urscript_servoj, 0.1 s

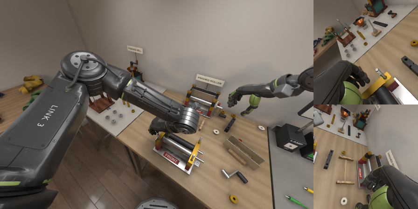R joints 104 77 -88 112 95 -67 7, 455 -307 234, 0 0 -100, 87 50 1, 39, tips 15 20 125, 21 74 125, 4 74 125, -13 74 122, -28 77 109. L joints 108 0 -112 107 84 -97 156, 400 0 107, 3 -2 -100, -63 -78 0, 31, tips 15 -23 125, 21 -69 126, 5 -69 126, -13 -69 122, -27 -71 109. Torso joints 436. Base. Camera 106 4 551, 74 6 -67, 8 -100 0
servoj([1.8180, 1.3392, -1.5302, 1.9545, 1.6581, -1.1617, 0.1185]) # right
rq_move(151) # right
set_thumb([0.015, 0.020, 0.125]) # right
set_index([0.021, 0.074, 0.125]) # right
set_middle([0.004, 0.074, 0.125]) # right
set_ring([-0.013, 0.074, 0.122]) # right
set_little([-0.028, 0.077, 0.109]) # right
servoj([1.8788, -0.0026, -1.9531, 1.8596, 1.4593, -1.6979, 2.7150]) # left
rq_move(172) # left
set_thumb([0.015, -0.023, 0.125]) # left
set_index([0.021, -0.069, 0.126]) # left
set_middle([0.005, -0.069, 0.126]) # left
set_ring([-0.013, -0.069, 0.122]) # left
set_little([-0.027, -0.071, 0.109]) # left
set_torso([0.436])
set_base([0.000, 0.000, 0.0000])

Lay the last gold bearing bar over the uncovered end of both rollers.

servoj([1.7836, 1.3408, -1.5395, 1.9120, 1.6846, -1.1278, 0.0243]) # right
rq_move(180) # right
set_thumb([0.015, 0.026, 0.125]) # right
set_index([0.021, 0.069, 0.125]) # right
set_middle([0.004, 0.069, 0.125]) # right
set_ring([-0.013, 0.069, 0.122]) # right
set_little([-0.028, 0.071, 0.109]) # right
servoj([1.9165, 0.0105, -1.9277, 1.8672, 1.4912, -1.7117, 2.6906]) # left
rq_move(169) # left
set_thumb([0.014, -0.022, 0.125]) # left
set_ring([-0.013, -0.070, 0.122]) # left
set_little([-0.028, -0.072, 0.109]) # left
set_torso([0.435])
set_base([0.000, 0.000, 0.0001])
